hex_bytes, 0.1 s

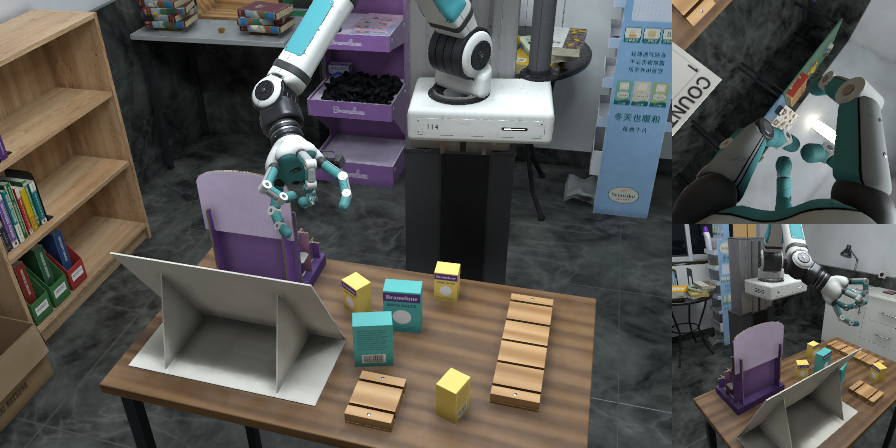R -85 635 1023, 24 48 -85, -34 -78 -53, 31, tips 0 17 125, 55 -18 147, 16 22 108, -16 21 108, -54 -18 147. Base. Camera 1035, -3 54 84, 100 6 0

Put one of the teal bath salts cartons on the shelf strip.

7FE75C80D8217C97C0CDA800800800800800800800800800800800800800800800800800800
